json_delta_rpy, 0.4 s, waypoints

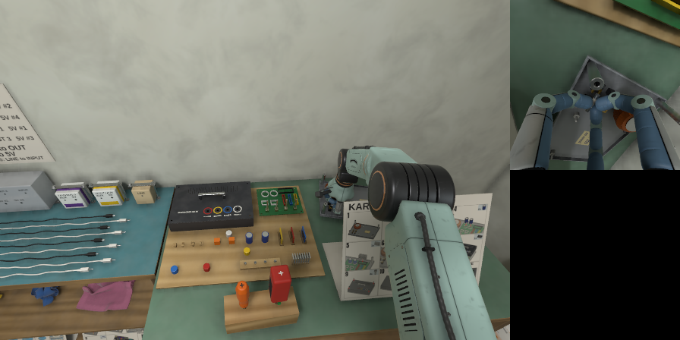R 677 -107 40, 15 -4 -99, 97 -20 16, 4, tips 0 -12 132, 7 6 132, -6 5 132. Base. Camera 55 209 762, 75 -1 -66, -2 -100 0

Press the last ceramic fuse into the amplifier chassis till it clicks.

{"arm": {"position": {"x": 0.7, "y": 0.0, "z": -9.2}, "rotation": {"roll": 0.4, "pitch": -0.4, "yaw": -0.9}, "grip": 0.00, "thumb": {"thumb_x": 0.0, "thumb_y": 2.0, "thumb_z": -1.0}, "index": {"index_x": -1.0, "index_y": -2.0, "index_z": -1.0}, "middle": {"middle_x": 0.0, "middle_y": -2.0, "middle_z": -2.0}}, "base": {"forward": 0.1, "left": -0.1, "turn_left": 0.0}}
